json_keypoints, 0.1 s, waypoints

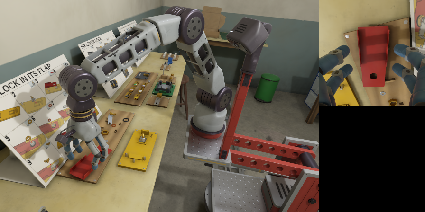R 719 489 56, 0 1 -100, 98 -21 0, 70, tips 18 -43 147, 18 43 147, -18 44 147, -18 -43 147. Base. Camera 439 942 539, 12 -86 -49, -98 -19 8
{"arm": {"points": [719.2, 488.2, 176.1, 675.2, 498.7, 56.3, 762.7, 479.8, 55.9], "thumb": [18.4, -42.6, 146.6], "index": [18.4, 43.0, 146.7], "middle": [-18.4, 43.6, 146.8], "ring": [-18.4, -42.7, 146.8]}, "base": [0.0, 0.0, 0.000]}

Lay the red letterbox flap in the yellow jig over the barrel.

{"arm": {"points": [719.8, 488.0, 174.1, 675.9, 498.5, 54.3, 763.4, 479.7, 54.0], "thumb": [18.4, -42.8, 146.7], "index": [18.4, 42.6, 147.0], "middle": [-18.4, 44.2, 147.0], "ring": [-18.4, -42.7, 146.7]}, "base": [0.0, -0.6, 0.000]}
